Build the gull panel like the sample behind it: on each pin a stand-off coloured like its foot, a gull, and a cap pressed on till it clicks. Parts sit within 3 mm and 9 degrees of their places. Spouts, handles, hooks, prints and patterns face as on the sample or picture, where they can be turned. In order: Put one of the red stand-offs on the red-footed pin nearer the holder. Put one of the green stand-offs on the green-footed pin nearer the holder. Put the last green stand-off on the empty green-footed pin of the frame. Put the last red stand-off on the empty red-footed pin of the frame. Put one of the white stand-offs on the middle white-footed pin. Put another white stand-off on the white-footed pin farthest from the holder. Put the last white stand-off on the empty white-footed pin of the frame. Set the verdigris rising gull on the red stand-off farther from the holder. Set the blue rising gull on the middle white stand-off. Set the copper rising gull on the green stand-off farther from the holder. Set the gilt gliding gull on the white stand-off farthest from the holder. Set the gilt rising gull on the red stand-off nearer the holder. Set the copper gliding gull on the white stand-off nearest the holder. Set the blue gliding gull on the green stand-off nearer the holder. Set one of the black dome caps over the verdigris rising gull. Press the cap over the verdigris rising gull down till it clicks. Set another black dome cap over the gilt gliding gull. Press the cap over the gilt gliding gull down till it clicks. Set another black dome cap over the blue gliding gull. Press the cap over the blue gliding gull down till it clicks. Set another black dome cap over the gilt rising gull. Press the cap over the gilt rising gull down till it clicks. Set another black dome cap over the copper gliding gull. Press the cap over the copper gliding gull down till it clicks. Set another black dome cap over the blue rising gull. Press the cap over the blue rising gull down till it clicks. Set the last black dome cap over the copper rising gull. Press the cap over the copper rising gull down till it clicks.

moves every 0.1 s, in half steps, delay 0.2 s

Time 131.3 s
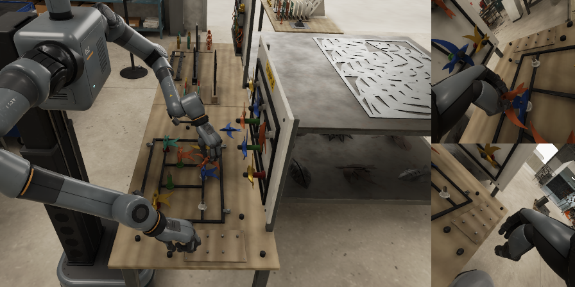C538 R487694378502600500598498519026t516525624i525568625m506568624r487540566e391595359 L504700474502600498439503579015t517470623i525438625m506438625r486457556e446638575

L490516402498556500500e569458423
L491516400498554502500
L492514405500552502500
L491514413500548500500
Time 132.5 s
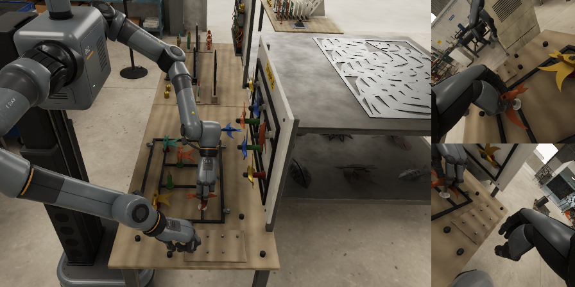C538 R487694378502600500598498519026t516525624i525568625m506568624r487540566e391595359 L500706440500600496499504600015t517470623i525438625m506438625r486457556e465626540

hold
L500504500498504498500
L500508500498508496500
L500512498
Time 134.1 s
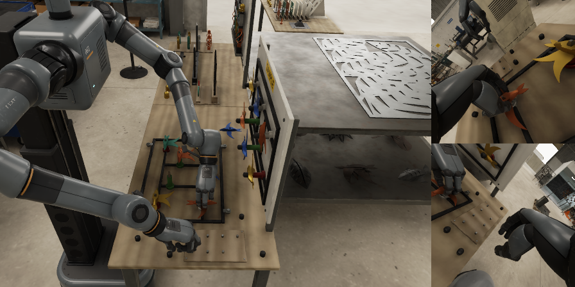C538 R487694378502600500598498519026t516525624i525568625m506568624r487540566e391595359 L500715440501600496503504600027t517476624i525432625m506432625r487458558e462630536

L500484502t500501500r500501505
L502470504t501500500r500500504
L506458523t500499500
L509454547500500498500e518472560
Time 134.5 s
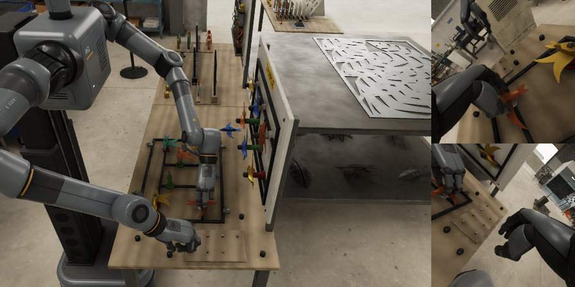C538 R487694378502600500598498519026t516525624i525568625m506568624r487540566e391595359 L500710441501600496503504600029t517477624i525431625m506430625r487460566e463629538

L516456572e514468580
L520460591498498498500e507470587
L524464599
L521468601500498500500
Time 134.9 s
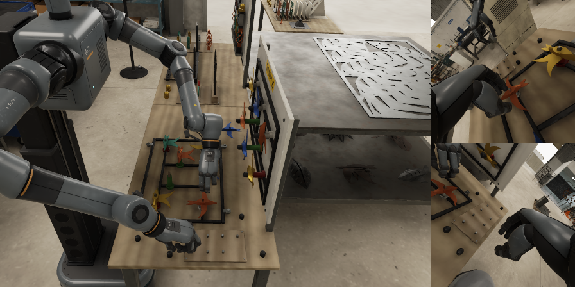C538 R487694378502600500598498519026t516525624i525568625m506568624r487540566e391595359 L504701457504600495502505600028t517476624i525431625m506430625r487460566e466623554

L519474601500498498500
L519482605500498498500
L517494604498498498500
L515502606e471482563
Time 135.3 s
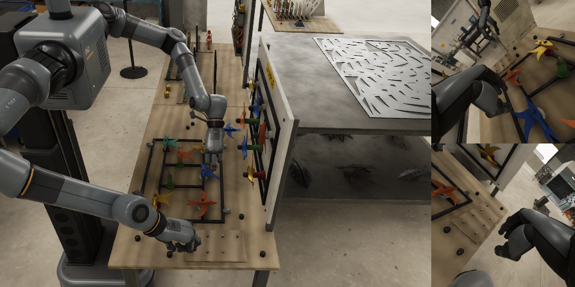C538 R487694378502600500598498519026t516525624i525568625m506568624r487540566e391595359 L508696477505600495500505600028t517476624i525431625m506430625r487460566e462618572

L515506606500498498500
L517506606500498498500
L515508606500498498500
L513506608500498498500
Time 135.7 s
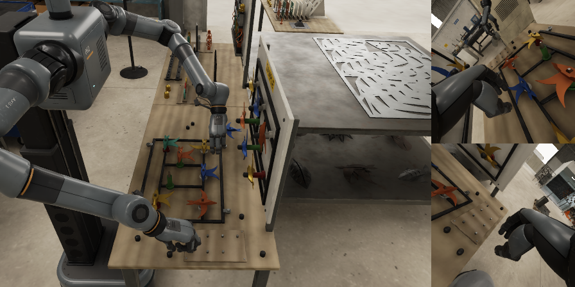C538 R487694378502600500598498519026t516525624i525568625m506568624r487540566e391595359 L512697502508600494499506600028t517476624i525431625m506430625r487460566e455615585

L513508606e466492539
L515508606500498498500e473492531
L519514605e471498525
L523520603498498498500e478506516
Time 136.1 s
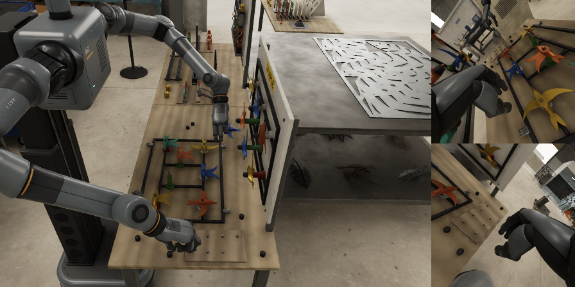C538 R487694378502600500598498519026t516525624i525568625m506568624r487540566e391595359 L515699525510599494498506600028t517476624i525431625m506430625r487460566e447613594

L526530597
L532538594500498498500
L535546590
L537548588500498498500
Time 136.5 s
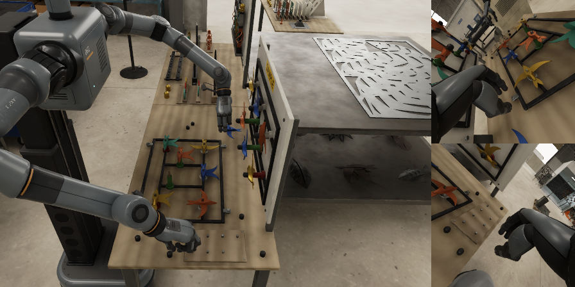C538 R487694378502600500598498519026t516525624i525568625m506568624r487540566e391595359 L522706546511599493496507600028t517476624i525431625m506430625r487460566e444617595

L535546582500498498500
L530542576500498498500
L522530557
L514518536502498498500
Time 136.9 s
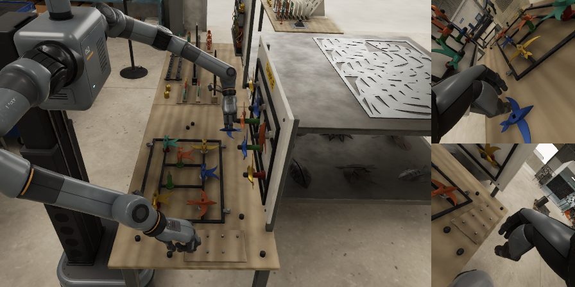C538 R487694378502600500598498519026t516525624i525568625m506568624r487540566e391595359 L528714561512599492496508600028t517476624i525431625m506430625r487460566e449624586

L506508517
hold
hold
hold
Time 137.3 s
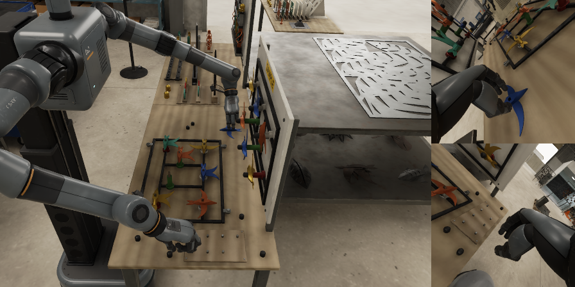C538 R487694378502600500598498519026t516525624i525568625m506568624r487540566e391595359 L530717566513599493495508600028t517476624i525431625m506430625r487460566e452626581

hold
hold
L500510500500498500500
L498520500502496502500
L498522500
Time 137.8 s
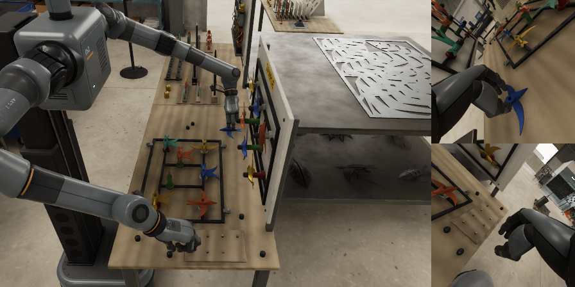C538 R487694378502600500598498519026t516525624i525568625m506568624r487540566e391595359 L530717566513599493494508600028t517476624i525431625m506430625r487460566e452626580

L500516500t500497500i500503500m500504500
L500510500t500495500i499505500m500506500
L500506500i499505500m500506500
Lt500496500i499506500m500506500
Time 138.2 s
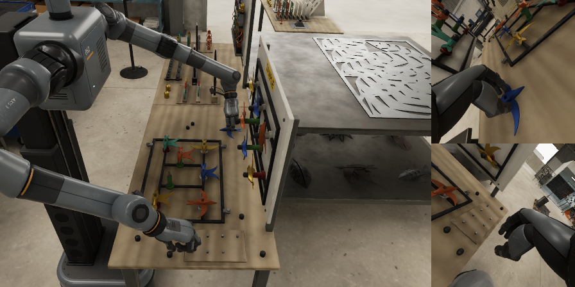C538 R487694378502600500598498519026t516525624i525568625m506568624r487540566e391595359 L530721566512599494493507600025t517474624i525433625m506432625r487460566e454628576

Lt500496500i499506500m500501499
Lt500501500i500502500m500502499
Lt501496499i500502499m500503499
Lt501492497i500503498m500505498r500500497
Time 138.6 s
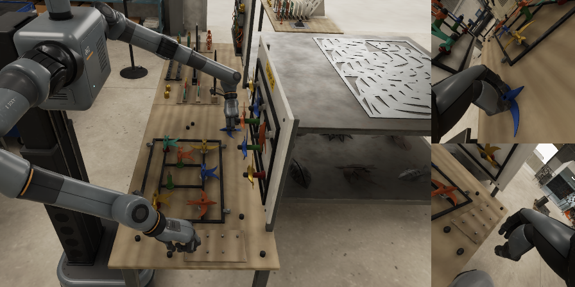C538 R487694378502600500598498519026t516525624i525568625m506568624r487540566e391595359 L530721566512599494493507600017t516471624i525438625m506437625r487460566e455628575

Lt502488497i500504498m500505498
Li500505498r500500497
Lt501490498r500500497
Lr500500497
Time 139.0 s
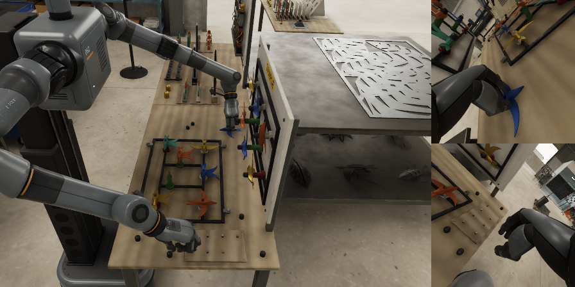C538 R487694378502600500598498519026t516525624i525568625m506568624r487540566e391595359 L530721566512599494493507600016t517470623i525438624m506438624r487459564e455628575

Lr500500497
L500498500
L498486498500498498500r500499497e486488537
L495474491500496498500e470480559
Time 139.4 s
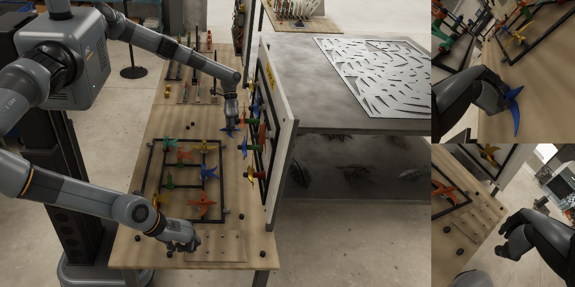C538 R487694378502600500598498519026t516525624i525568625m506568624r487540566e391595359 L530721566512599494493507600015t517470623i525438624m506438624r487459560e455628576

L482470476500488500500
L474470457500482500500r500499498
L468472446500478500500
L461466431498472500500
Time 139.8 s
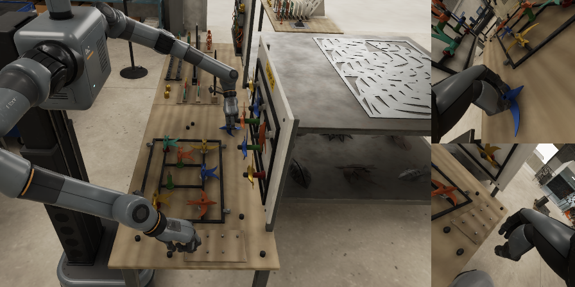C538 R487694378502600500598498519026t516525624i525568625m506568624r487540566e391595359 L528717562513599496487506599015t517470623i525438624m506438624r487458558e446623590

L454460419498466500500e466438555
L456466427498470500500e486436537
L466474442498478498500
L475482455498482500500
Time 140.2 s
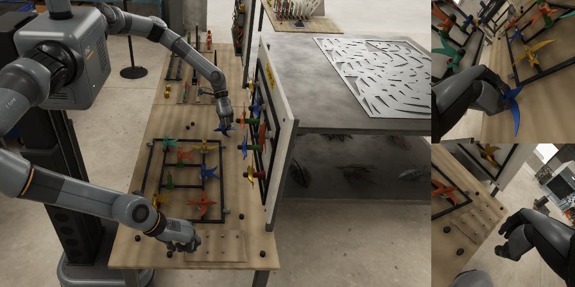C538 R487694378502600500598498519026t516525624i525568625m506568624r487540566e391595359 L518709547514599499464506593015t517470623i525438624m506438624r486458556e439611601

L476484457498482500500e491488509
L473484455498482500500
L466482446498480500500
L466480446498478500500
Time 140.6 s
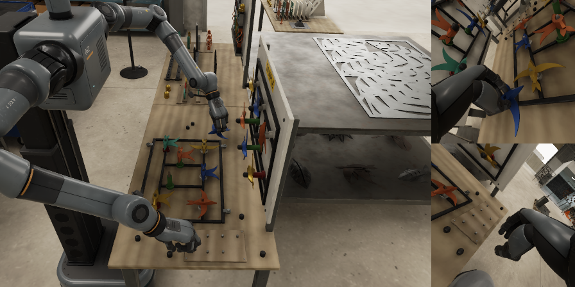C538 R487694378502600500598498519026t516525624i525568625m506568624r487540566e391595359 L512705537514599500452507587015t517470623i525438624m506438624r486458556e437608603

L466480444500474498500
L459478429500470498500
L451474416500464498500
L446470408500460498500
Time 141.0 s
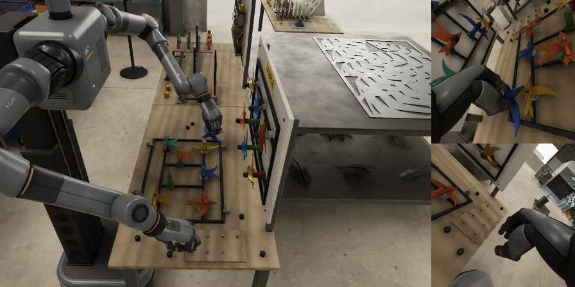C538 R487694378502600500598498519026t516525624i525568625m506568624r487540566e391595359 L504701524513599502436507577015t517470623i525438624m506438624r486458556e425624603

L444470405500458498500
L444470405498460498500e479584431
L444474405500460500500
L444482405500460500500
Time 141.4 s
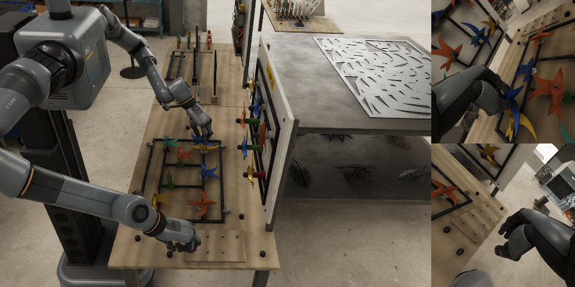C538 R487694378502600500598498519026t516525624i525568625m506568624r487540566e391595359 L493695507513599505418508557015t517470623i525438624m506438624r486458556e417643592

L442492403500460500500
L442506403500460498500
L442516405500460498500e488548384
L443520409500462500500t500490497m500504499r500499500e488534388
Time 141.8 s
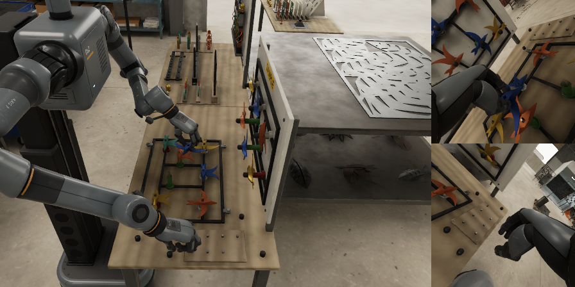C538 R487694378502600500598498519026t516525624i525568625m506568624r487540566e391595359 L481692487511599508405508530015t517470623i525438624m506438624r486458556e414659569

L450520418500466500500
L464516440500476500500
L478510463500486500500
L490504485
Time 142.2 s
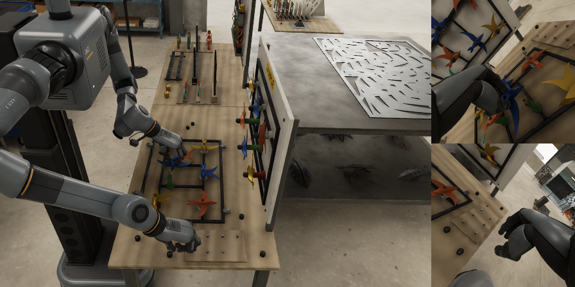C538 R487694378502600500598498519026t516525624i525568625m506568624r487540566e391595359 L470696469509599511400509503015t516470623i525438624m506438625r486457556e411664548

L496502498
hold
hold
hold
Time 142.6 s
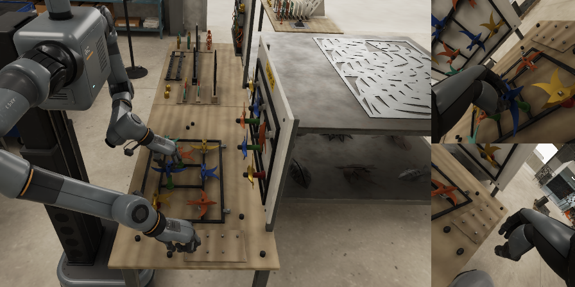C538 R487694378502600500598498519026t516525624i525568625m506568624r487540566e391595359 L468698466509599511400509499015t516470623i525438624m506438625r486457556e410664545

L500504500506498503500
L500510500510496503500
L500514500508498503500
L500518500
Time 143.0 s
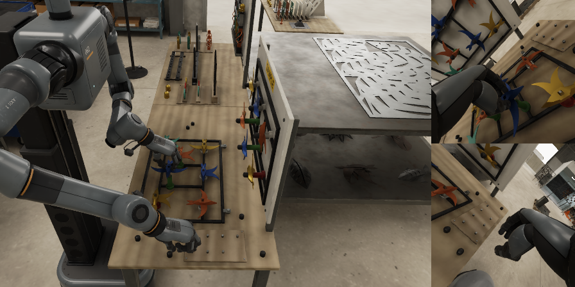C538 R487694378502600500598498519026t516525624i525568625m506568624r487540566e391595359 L468698466507599513400508498015t516470623i525438624m506438625r486457556e410664543

L500520500
L500524502t501492498i500504499m500504499
L500524502t500497500i500501500m500501500
L498524500t500501500i500499500m500499500
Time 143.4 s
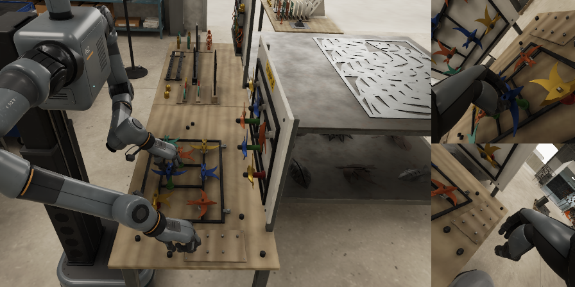C538 R487694378502600500598498519026t516525624i525568625m506568624r487540566e391595359 L468703466507598516400507498015t516470623i525438624m506437625r486457556e410664543

L498516500t500501500i500499500
L500506500t500502500i500498500m500498500
Lt500503500i500498500m500498500
Lt500505500i500496500m500496500
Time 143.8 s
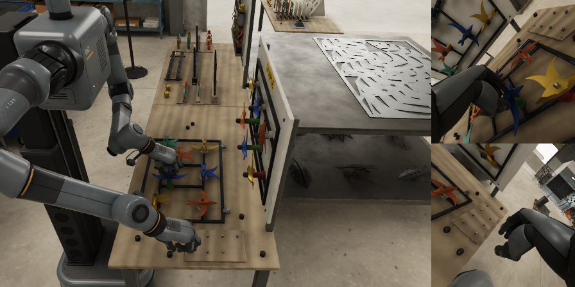C538 R487694378502600500598498519026t516525624i525568625m506568624r487540566e391595359 L468706466507598516400507498018t516471623i525436625m506436625r486457556e410665543

Lt500505500
Lt500505500
L500498500
L500486502
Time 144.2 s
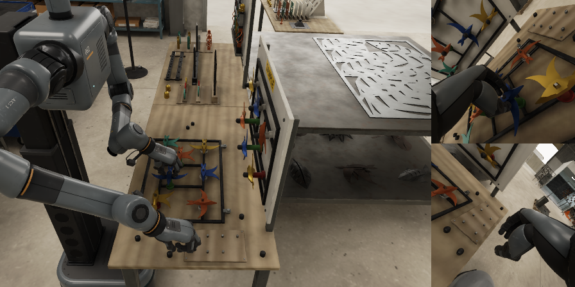C538 R487694378502600500598498519026t516525624i525568625m506568624r487540566e391595359 L468706466506599516400507498026t516475623i525432625m506432625r486457556e410665543

L499470506
L503464528t501498500m500499499r500502504e503498526
L506468557498502500500t501497500m500500499r500503510e498498554
L509478585496504502500t501496500i500502500m500502499e487494583
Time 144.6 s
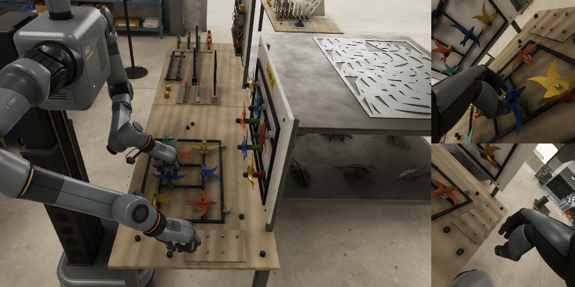C538 R487694377502600500598498519026t516525624i525568625m506568624r487540566e391595359 L468701468507599516400507498029t516477623i525432625m506432625r486457557e410664545

L509486604496506502500t500498500i500499500m500501500e479486600
L508494610496506500500i500499500r500500502e474476608
L510498610496506500500i500499500m500499500e470466609
L510504610496506502500e467456605
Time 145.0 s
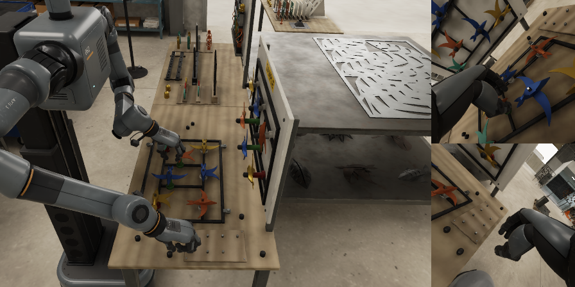C538 R487694378502600500598498519026t516525624i525568625m506568624r487540566e391595359 L470698485506599513400506502025t517474623i525432625m506433624r487460566e406661566

L510510610496506502500e465446601
L510514612496506500500e465436597
L510514610496506500500e468428591
L510514610496506502500e469420581
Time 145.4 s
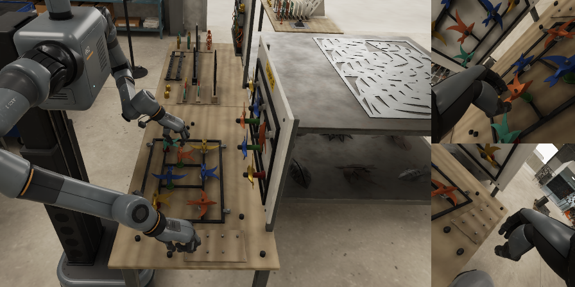C538 R487694378502600500598498519026t516525624i525568625m506568624r487540566e391595359 L472699509506599509400506506026t516474623i525432625m506432624r487460566e399650588

L510516610496506502500e472416571
L509520608496504500500e475414562
L509526608496504500500
L509532606496506502500
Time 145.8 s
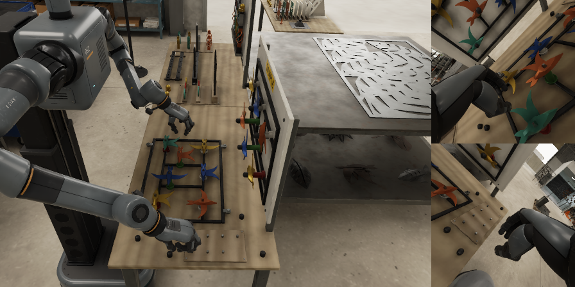C538 R487694378502600500598498519026t516525624i525568625m506568624r487540566e391595359 L474703535506600505401506511026t516474623i525432625m506432624r487460566e393632604

L509540602496506502500
L510542596496504500500
L507540585496504500500
L505530563
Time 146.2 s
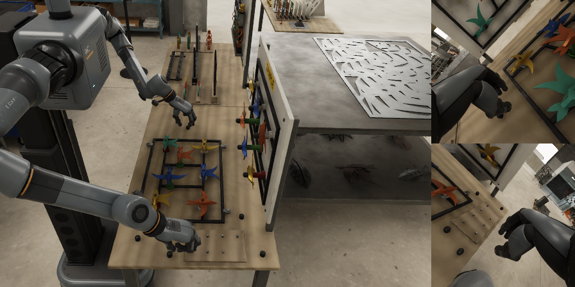C538 R487694378502600500598498519026t516525624i525568625m506568624r487540566e391595359 L476710554506600502401505514026t516474623i525432625m506432624r487460566e389621610

L502520536498502500500
L502508516
hold
hold
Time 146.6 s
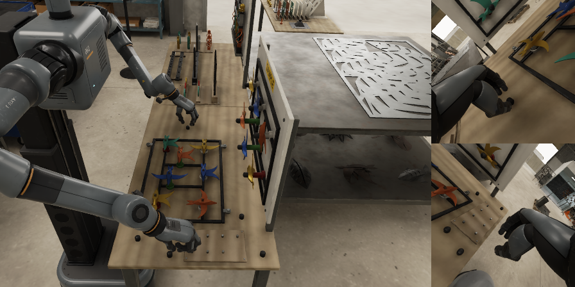C538 R487694378502600500598498519026t516525624i525568625m506568624r487540566e391595359 L477716566506600499402506516026t516474623i525432625m506432624r487460566e388619610

hold
hold
L500508498
L500518498
L500522500
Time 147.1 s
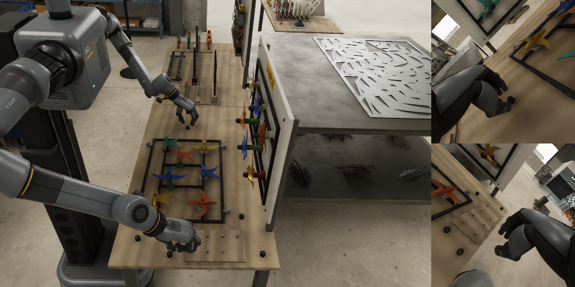C538 R487694378502600500598498519026t516525624i525568625m506568624r487540566e391595359 L477716566506600500402506516026t516474623i525432625m506432624r487460566e387620610

L500524500
L500518500
L500512500t500498500i500503500m500502500
Lt500496500i500505500m500504500
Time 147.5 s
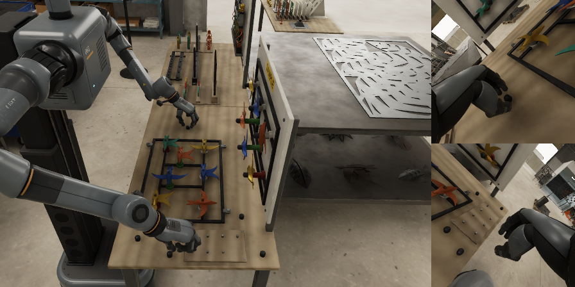C538 R487694378502600500598498519026t516525624i525568625m506568624r487540566e391595359 L477721566506600500401506516026t516474623i525432625m506432624r487460566e387624608

L500502500m500504500
Lt500496500i500505500m500504500
Lt500497500i500505500m500504500
Lt500497500i500505500m500504500
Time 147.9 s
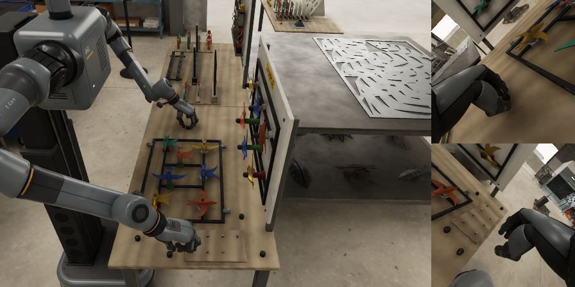C538 R487694378502600500598498519026t516525624i525568625m506568624r487540566e391595359 L477722566506600500402506516017t517470623i525437625m506436624r487460566e387625607

Lt500497500i499506500m500505500
Lt500501500i500500499m500505500
Li500499499m500505500
L500502502t501496499i500504499m500500499
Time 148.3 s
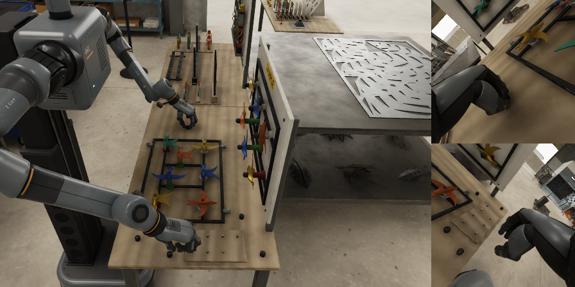C538 R487694378502600500598498519026t516525624i525568625m506568624r487540566e391595359 L478722566506600500402506516012t516469624i525441625m506441625r487460566e387625607

Lt501491498i499506499m500500499r500500499
Lr500500497
Lt501492498m500502499
L500498500t501492498i500506499r500500497
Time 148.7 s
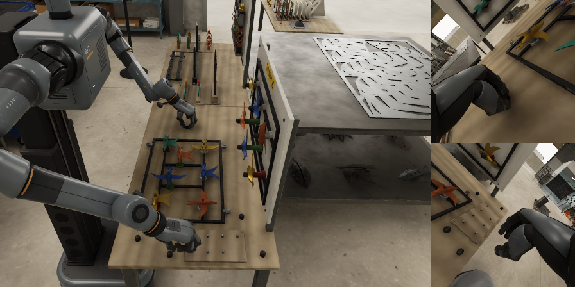C538 R487694378502600500598498519026t516525624i525568625m506568624r487540566e391595359 L478722566506600500402506516011t516469623i525441625m506441624r487460566e387625607

L500488498r500500497
L497476492r500500497e507478513
L487464470502494500500t502492498r500500497
L476458445500488500500t502491498i499506498r500500497
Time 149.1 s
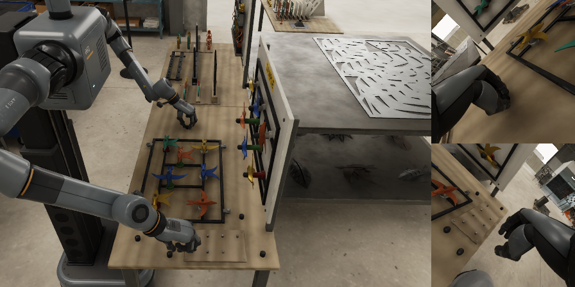C538 R487694378502600500598498519026t516525624i525568625m506568624r487540566e391595359 L477720566506600500401506516010t516469623i525441626m506442624r487460561e387623609

L467454430500484500500i499507497m500503499
L464452422500482500500t502490497r500499498
L462454420500482500500t502489497
L462458420500482500500r500499499e482538476
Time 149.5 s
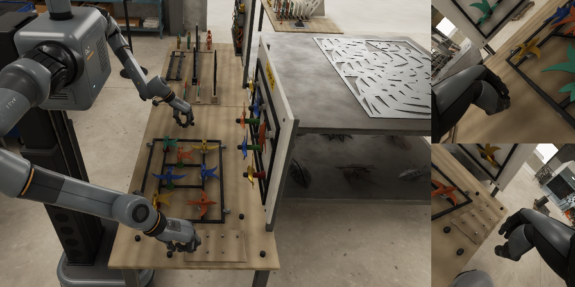C538 R487694378502600500598498519026t516525624i525568625m506568624r487540566e391595359 L472711554506600500400506507010t516468623i525442625m506442624r487460559e384623608

L461464417500482500500r500499499e484550466
L459472413500482500500e483566452
L461488417500482500500e482572442
L466498426500484500500e486564440
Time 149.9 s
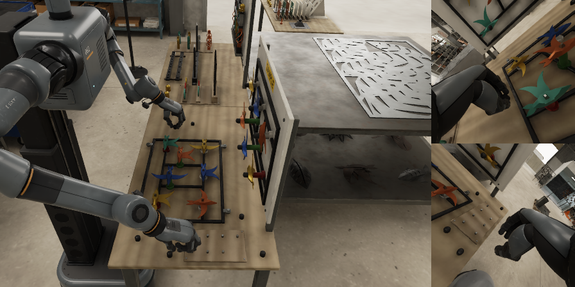C538 R487694378502600500598498519026t516525624i525568625m506568624r487540566e391595359 L462702534506600501401506491010t516468623i525441625m506442624r487458557e380634600

L476504447500488502500
L485506468500494502500
L493504487
L498502498
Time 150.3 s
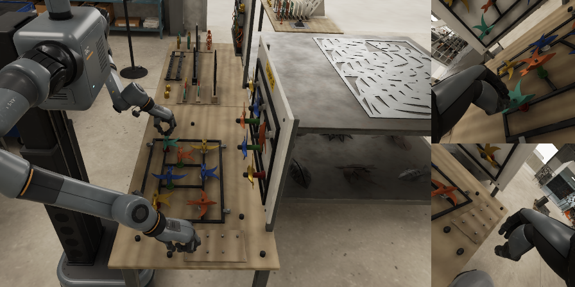C538 R487694377502600500598498519026t516525624i525568625m506568624r487540566e391595359 L457702522505600502402506482010t516468623i525441625m506442624r487458557e377645590

L500500500500500500500
hold
L500500500
hold
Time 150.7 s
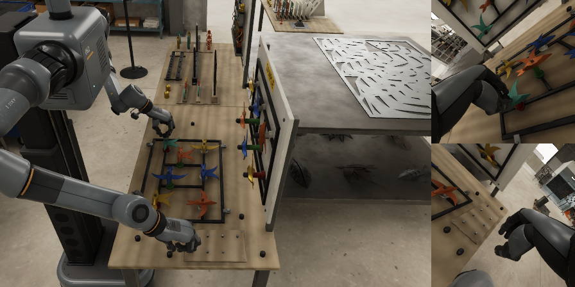C538 R487694378502600500598498519026t516525624i525568625m506568624r487540566e391595359 L456702522505600502402505482010t516468623i525441625m506442624r487458557e377645590

hold
L502506502496500500500
L504510500494500499500i499508497r500499499
L502514500
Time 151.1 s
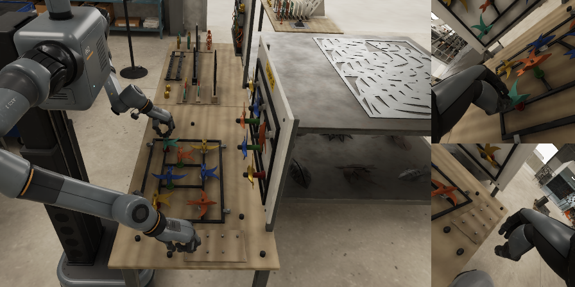C538 R487694378502600500598498519026t516525624i525568625m506568624r487540566e391595359 L457703522505600500402505482010t516468623i525441625m506442624r487458557e377645590

L500514500498500500500t502492498i499506498m500502499
L500514500t501497500i500502500m500501500r500501500
L500512500t500501500i500499500m500499500r500501501
L500508500t500501500i500499500m500498500
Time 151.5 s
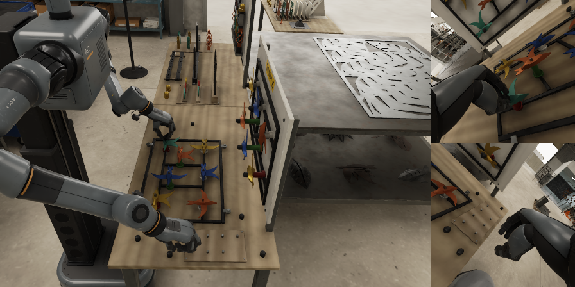C538 R487694378502600500598498519026t516525624i525568625m506568624r487540566e391595359 L457706522505600499402505482011t516469623i525441625m506442624r486457556e377645590

L500504500t500502500i500498500m500498500
L500502500t500502500i500497500m500497500
Lt500503500i500497500m500497500
Lt500502500i500496500m500496500r500501502
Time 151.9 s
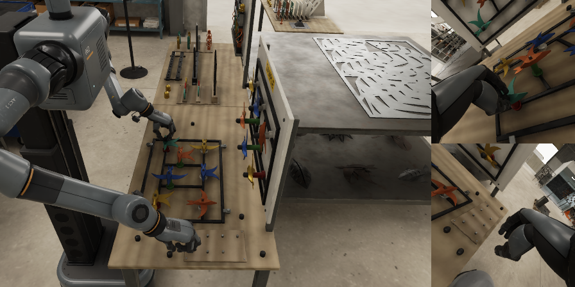C538 R487694378502600500598498519026t516525624i525568625m506568624r487540566e391595359 L457707522506600499402505482015t516471624i525439625m506439624r487458557e377645590

Lt501500500r500501505
L500498500r500502506
L500486500r500501506
L500474500t500496500i500505499m500502500r500500505
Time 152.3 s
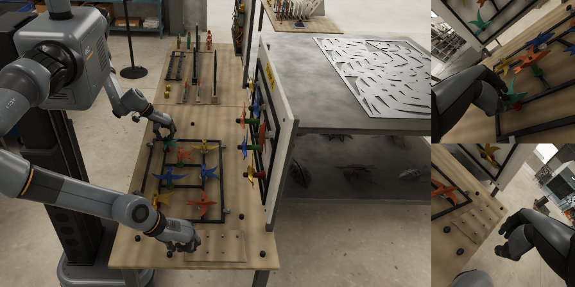C538 R487694378502600500598498519026t516525624i525568625m506568624r487540566e391595359 L457707522506600499402505482020t516472624i525435625m506436624r487459561e377645590

L500476500502498500500t500494500i499507499m500504500
L498486500506498501500m500504500r500500502
Lt500495500i500505500m500505500
L500500500t500495500i500504500m500505500
